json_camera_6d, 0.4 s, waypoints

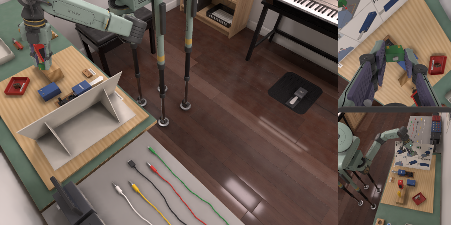R -478 -189 881, -20 72 67, -98 -10 -18, 28. Base. Camera 941, -1 -57 -82
{"arm": {"position": [-0.478, -0.189, 0.881], "rotation": [0.059, 0.686, -0.725, -0.978, -0.105, -0.178], "gripper": 0.028}, "base": [0.000, 0.000, 0.000]}

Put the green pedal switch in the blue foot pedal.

{"arm": {"position": [-0.485, -0.155, 0.987], "rotation": [-0.340, 0.786, -0.516, -0.939, -0.313, 0.143], "gripper": 0.018}, "base": [0.000, 0.000, 0.000]}
